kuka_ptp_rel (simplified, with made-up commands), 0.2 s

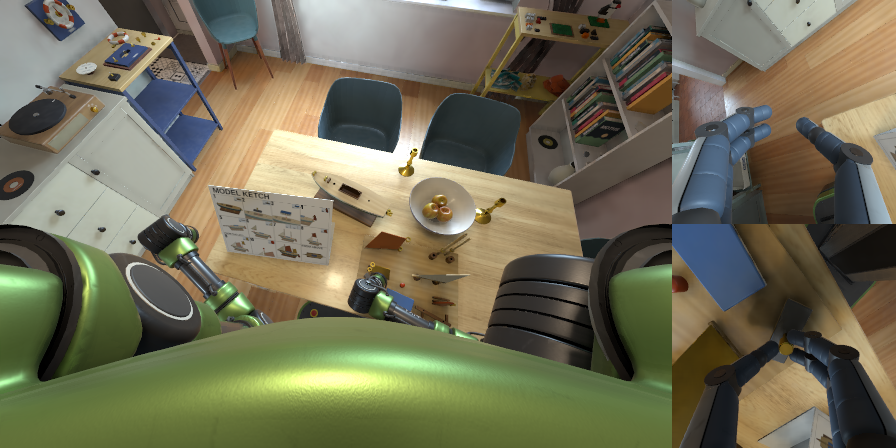R joints -59 -32 112 -38 -94 -70, 212 -131 833, 0 0 -100, -66 75 0, 9, tips 0 -14 146, 12 12 147, -12 13 147. L joints 45 -10 122 5 -89 79, 319 552 1005, -9 69 -72, 63 -52 -58, 27, tips 0 22 146, 12 -21 147, -12 -21 147. Torso joints 749. Base. Head 0 66. Camera 91 0 1732, 41 0 -91, 0 -100 0

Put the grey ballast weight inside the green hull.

R: GRIP(0.0)
R: SET_thumb({thumb_x 0.0, thumb_y 1.7, thumb_z -0.9})
R: SET_index({index_x 0.0, index_y -2.1, index_z -0.4})
R: SET_middle({middle_x 0.0, middle_y -0.1, middle_z -1.2})
L: GRIP(27.2)
